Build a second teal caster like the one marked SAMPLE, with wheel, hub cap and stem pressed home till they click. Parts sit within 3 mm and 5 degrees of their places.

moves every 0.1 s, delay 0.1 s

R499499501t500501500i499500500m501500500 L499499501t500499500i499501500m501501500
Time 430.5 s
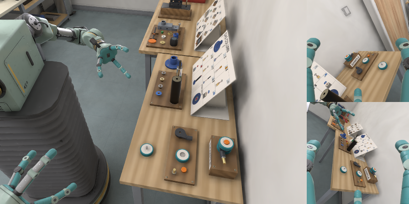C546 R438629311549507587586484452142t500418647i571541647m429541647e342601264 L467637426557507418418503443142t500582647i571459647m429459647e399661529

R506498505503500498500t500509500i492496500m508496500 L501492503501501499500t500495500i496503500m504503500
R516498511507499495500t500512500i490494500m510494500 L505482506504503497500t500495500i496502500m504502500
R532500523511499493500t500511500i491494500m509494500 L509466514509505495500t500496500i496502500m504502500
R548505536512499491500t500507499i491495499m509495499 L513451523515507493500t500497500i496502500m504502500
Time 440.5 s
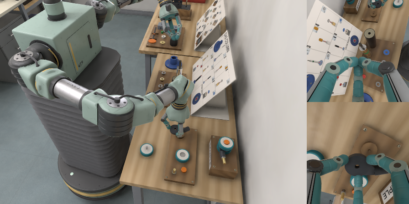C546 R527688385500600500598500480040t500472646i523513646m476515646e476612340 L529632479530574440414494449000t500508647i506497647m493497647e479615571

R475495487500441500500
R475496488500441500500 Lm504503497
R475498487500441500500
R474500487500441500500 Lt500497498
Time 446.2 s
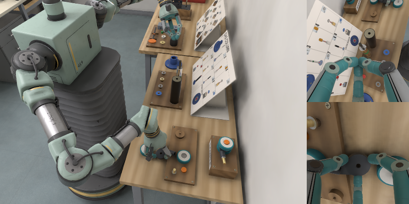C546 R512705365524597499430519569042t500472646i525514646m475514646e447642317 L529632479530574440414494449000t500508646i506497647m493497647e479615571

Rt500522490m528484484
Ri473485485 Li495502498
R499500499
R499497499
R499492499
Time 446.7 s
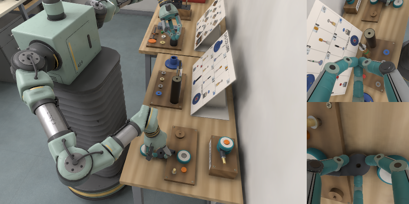C546 R512704365524597499430519568037t500473645i521512644m476515645e447641317 L529632479530574440414494449000t500508646i506497647m493497646e479615571

R499484499
R499476500
R498473500
R498474500i474486485m525482485
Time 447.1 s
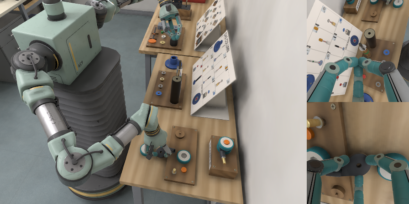C546 R512701365524597499430519568037t500473645i522512645m477516645e448639316 L529632479530574440414494449000t500508646i506497647m493497646e479615571

R499482500
hold
hold
hold
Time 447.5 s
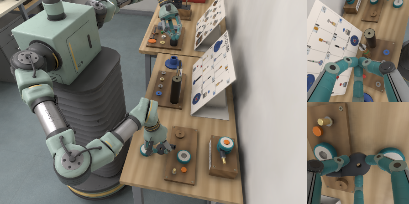C546 R512694365524597499430519568037t500473645i522512645m477516645e448635315 L529632479530574440414494449000t500508646i506497647m493497646e479615571

Rt500520491i474487484m525481485
hold
R501498503499500501500t500518492i476489486m523482487
R510496511498500506500t500516494i478490488m520484489
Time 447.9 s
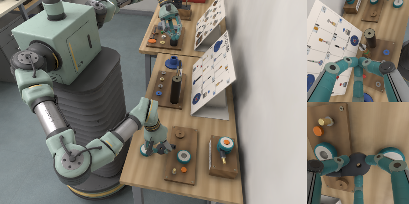C546 R512694365524597499430519568037t500473645i522512645m477515645e449635315 L529632479530574440414494449000t500508646i506497647m493497646e479615571

R521494521497500511500t500515494i480491489m519485490
R531493529497500516500t500514495m518485491
R536493535496500519500i481492490m517486492
R537496537496500521500t500514495
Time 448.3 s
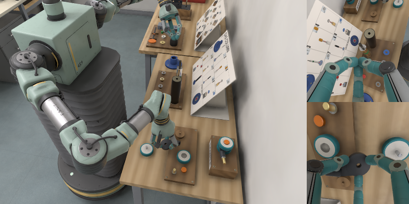C546 R518693372512599496428512568038t500473646i522512645m477515645e459632322 L529632479530574440414494449000t500508646i506497647m493497646e479615571

R537498538495500521500t500513495i482493491m517487492
R536500536495500520500m517487492
R533502534496500518500
R525505526497500514500
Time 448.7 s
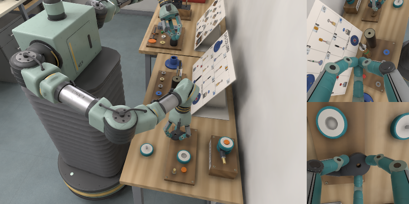C546 R531693385487599490426497568038t500473646i522512645m476515646e481627350 L529632479530574440414494449000t500508646i506497647m493497646e479615571

R516508518498500509500
R508507509
hold
hold
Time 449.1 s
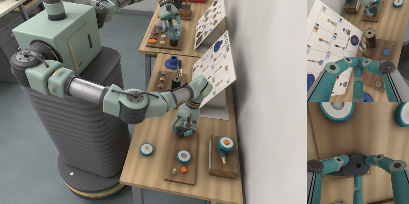C546 R535696389479597488427492568038t500473646i522513645m476515646e486628362 L529632479530574440414494449000t500508646i506497647m493497646e479615571

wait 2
Lm505503497
hold
R498500499t500512496i483492491m517488492
R497501498
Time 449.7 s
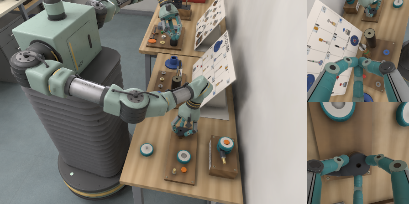C546 R535696389479597488427493568038t500473646i522513645m476515646e486628363 L529632479530574440414494449000t500508646i506497647m493497646e479615571

R497503498
R498504499
R498505499
R498505500 Li495503497
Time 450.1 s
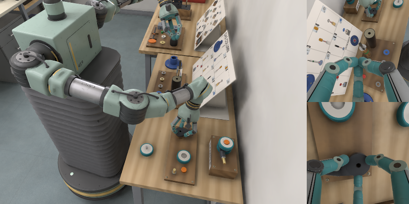C546 R535697389479597488427493568038t500472646i522512645m476515646e486629363 L529632479530574440414494449000t500508646i506497647m493497646e479615571

R498506500
R498505500
R498504499
hold
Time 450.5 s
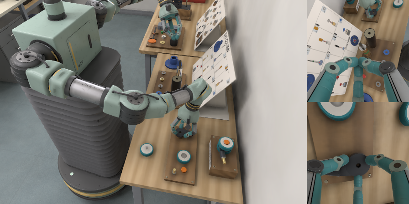C546 R535699389479597488427493568038t500472646i521512645m476515646e485630363 L529632479530574440414494449000t500508646i506497647m493497646e479615571

R498498499
hold
hold
hold
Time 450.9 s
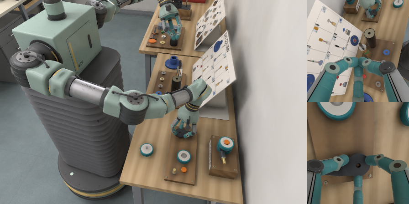C546 R535700389479597488427493568038t500472646i521512645m476515646e485630363 L529632479530574440414494449000t500508646i506497647m493497646e479615571

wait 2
Rt500509497i487494493m513492495
Rt500503499i495498498m505497499
Rt500499500i501500500m499500500
R499499499t500498500i502501500m498501500
Rt500497500i504502500m498501500
Rt500496500i504503500m497501500 Li496502497
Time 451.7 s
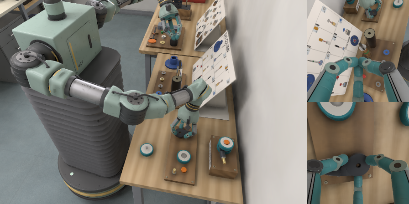C546 R535699389479597488427493568041t500471646i522513645m474516646e485630363 L529632479530574440414494449000t500508646i506497647m493497646e479615571

Rt500492500i509505501m493504500
Ri508505501 Lm505503498
Rt500495500i507504501m496502500
hold
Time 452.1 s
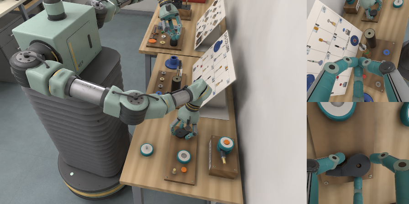C546 R535700389479597488427493568057t500463646i530517646m468519646e485630364 L529632479530574440414494449000t500508646i506497646m493497646e479615571

R498499499
R497500499504498494500
R496502498507496488500
R495503498510494484500
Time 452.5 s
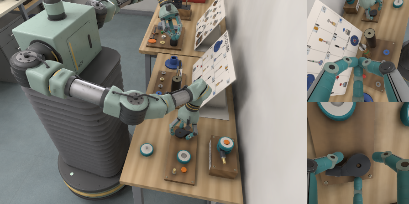C546 R535700389480597488427493567062t500461646i533519646m467519646e485631363 L529632479530574440414494449000t500508646i506497646m493497647e479615571

R495502498510494483500
R496501499508496487500
hold
hold
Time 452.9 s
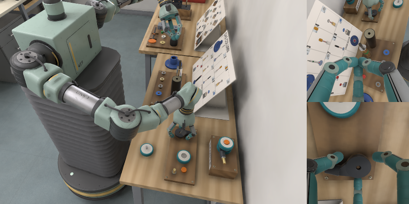C546 R534701389497600498422499563062t500461646i533519646m467519646e479634349 L529632479530574440414494449000t500508646i506497646m493497647e479615571

Li495503498
Lm505503497
Rt500503500i497498500m503498500
Rt500504500i496498500m504498500
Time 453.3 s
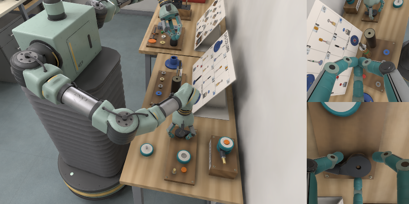C546 R534701389499600499422500562062t500461646i533519646m467519646e478635348 L529632479530574440414494449000t500508646i506497647m493497647e479615571

Ri496498500m504498500
Rt500504500i496498500m504498500
Rt500504500i496498500m504498500
Ri496498500m504497500
